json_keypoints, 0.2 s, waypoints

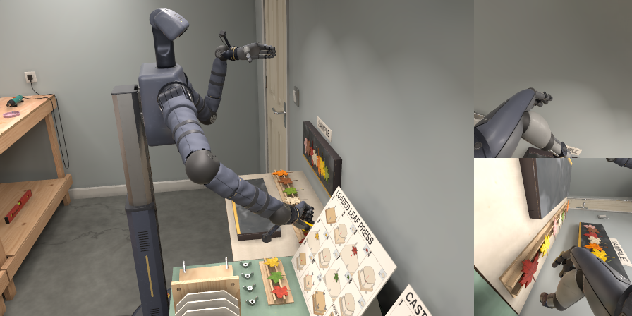R 496 -388 70, 80 -2 -60, 3 100 1, 37, tips 15 11 125, 15 82 125, 6 44 75, -10 40 66, -21 39 60. L 463 224 579, 28 -94 -21, -93 -20 -32, 96, tips 15 12 123, 21 -106 124, 4 -106 125, -13 -107 122, -28 -104 102. Camera 45 -1626 857, 14 92 -37, 98 -17 -5
{"right": {"points": [399.9, -385.1, 141.8, 494.9, -416.0, 69.4, 496.7, -359.2, 69.9], "thumb": [15.3, 11.0, 124.5], "index": [15.2, 81.8, 125.4], "middle": [6.1, 43.9, 74.6], "ring": [-9.6, 40.2, 65.7], "little": [-21.5, 39.0, 59.9]}, "left": {"points": [429.9, 336.2, 603.9, 409.6, 212.0, 560.3, 517.1, 235.6, 596.9], "thumb": [15.0, 12.0, 123.1], "index": [21.1, -105.6, 124.2], "middle": [4.0, -106.2, 125.3], "ring": [-12.6, -106.9, 121.5], "little": [-28.1, -104.4, 102.2]}}

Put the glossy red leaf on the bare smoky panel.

{"right": {"points": [401.6, -383.9, 140.8, 494.1, -415.5, 65.8, 496.5, -359.3, 66.2], "thumb": [15.3, 10.5, 124.6], "index": [15.3, 81.9, 125.4], "middle": [6.0, 44.1, 74.3], "ring": [-9.6, 40.2, 65.5], "little": [-20.7, 39.0, 59.8]}, "left": {"points": [429.8, 336.4, 603.9, 409.5, 212.1, 560.3, 516.9, 235.7, 597.0]}}
